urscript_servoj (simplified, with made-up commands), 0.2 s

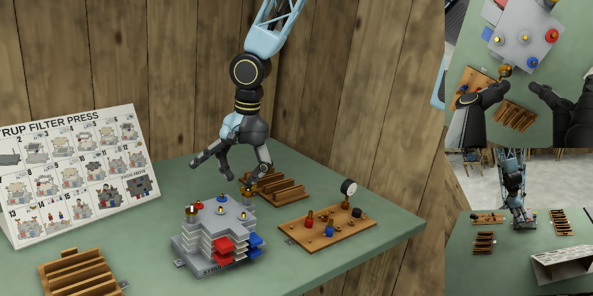R joints -19 65 15 97 -37 22 6, 629 332 1023, 0 1 -100, 60 80 0, 36, tips 0 -29 175, 30 125 157, 0 30 178, -30 125 157. Torso joints 903. Base. Camera -208 553 1481, 90 -18 -40, -17 -98 6
servoj([-0.3318, 1.1425, 0.2545, 1.6927, -0.6387, 0.3868, 0.1081])
rq_move(194)
set_thumb([0.000, -0.029, 0.175])
set_index([0.030, 0.125, 0.157])
set_middle([0.000, 0.030, 0.178])
set_ring([-0.030, 0.125, 0.157])
set_torso([0.903])
set_base([0.000, 0.000, 0.0000])

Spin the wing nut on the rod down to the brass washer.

servoj([-0.3616, 1.1202, 0.2215, 1.7605, -0.6443, 0.3306, 0.1417])
rq_move(189)
set_thumb([0.000, -0.032, 0.176])
set_ring([-0.030, 0.124, 0.157])
set_base([0.000, 0.000, -0.0002])
